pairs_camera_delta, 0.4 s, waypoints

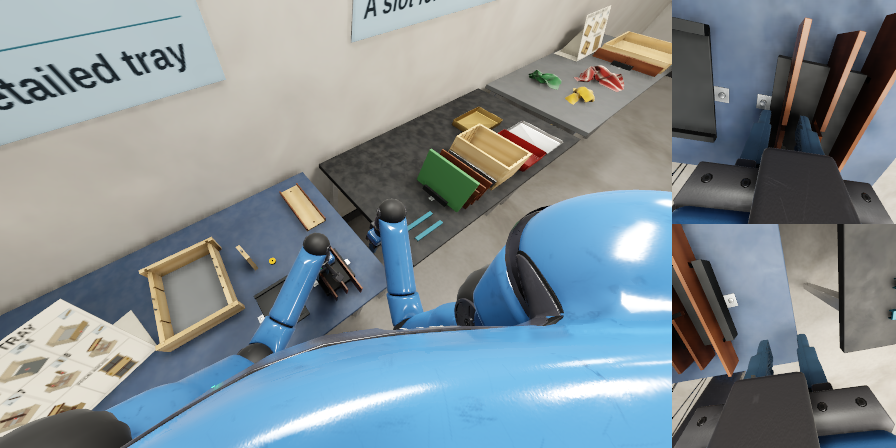R 149 78 808, -1 49 87, 83 -48 29, 32. L -56 181 826, -1 54 84, 82 -48 31, 32. Base. Camera 855, 0 -54 -84

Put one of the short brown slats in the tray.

R: position x=+0 y=+0 z=+0 | L: position x=+0 y=+8 z=+12 rotation rx=+0.2 ry=+0.1 rz=-0.1 | base forward=+0 left=+0 turn_left=+0.0
